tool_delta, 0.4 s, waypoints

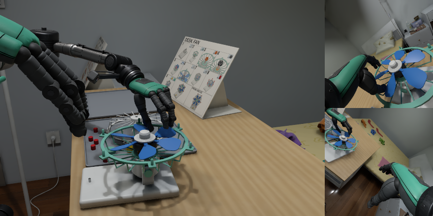R -150 121 274, 0 100 0, 92 0 40, 96, tips 15 -12 123, 21 106 124, 4 106 125, -13 107 122, -28 104 102. L -13 302 698, 30 90 -32, -62 44 65, 59, tips 12 -11 124, 23 -85 125, 7 -85 125, -10 -40 66, -21 -39 59. Base. Camera 442, 0 34 94, 100 1 0

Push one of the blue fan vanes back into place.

R500499500500501499500t500500500i500500500r500500500 L504502499499501500507t507507501i500500500m500500500r500500499l501500499 B500501500
